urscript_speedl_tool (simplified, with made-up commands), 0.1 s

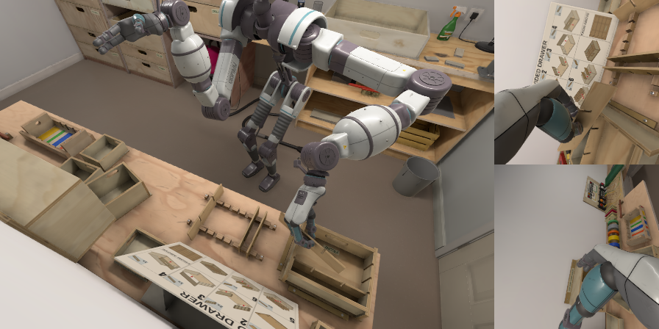R -377 311 742, -3 -8 -100, -95 32 0, 119, tips 21 -14 152, 30 130 154, 6 130 155. L 204 682 278, 38 82 -43, 75 0 67, 1, tips 22 -46 153, 30 -67 154, 5 -67 154. Base. Camera 849, 2 77 64, 100 -3 0

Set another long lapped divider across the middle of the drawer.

right: speedl(in_tool([0.000, 0.000, 0.000, 0.00, 0.00, 0.00]), a=5)
right: rq_move(0)
right: set_thumb([0.000, 0.000, 0.000])
right: set_index([0.000, 0.000, 0.000])
right: set_middle([0.000, 0.000, 0.000])
left: speedl(in_tool([-0.159, 0.059, 0.113, -0.43, 0.00, -0.58]), a=5)
left: rq_move(255)
left: set_thumb([0.000, 0.000, 0.000])
left: set_index([0.000, 0.000, 0.000])
left: set_middle([0.000, 0.000, 0.000])
set_base([0.000, 0.000, 0.00])
